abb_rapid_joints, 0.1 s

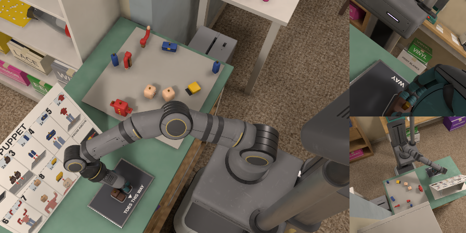R joints -14 68 38 56 -15 99 -128, 402 250 46, -2 -18 -98, -100 6 1, 19, tips 13 22 104, 17 53 105, 3 54 105. Torso joints 568. Base. Camera 124 475 1198, 18 -41 -89, -88 -47 3
MoveAbsJ [-14.0,67.8,38.4,55.9,-15.3,98.5,-128.0], vmax, fine, tool0;
g_MoveTo 19.2;
Set_thumb [12.6,21.9,104.2];
Set_index [17.0,53.3,105.1];
Set_middle [3.2,54.2,104.6];
Set_torso [568.4];
Set_base [0.0,0.0,0.0];

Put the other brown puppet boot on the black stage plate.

MoveAbsJ [-14.1,68.5,38.2,56.0,-15.6,97.8,-128.2], vmax, fine, tool0;
g_MoveTo 4.0;
Set_thumb [14.6,33.9,101.2];
Set_index [17.0,44.3,102.1];
Set_middle [3.3,51.1,103.4];
Set_base [0.2,0.0,0.0];
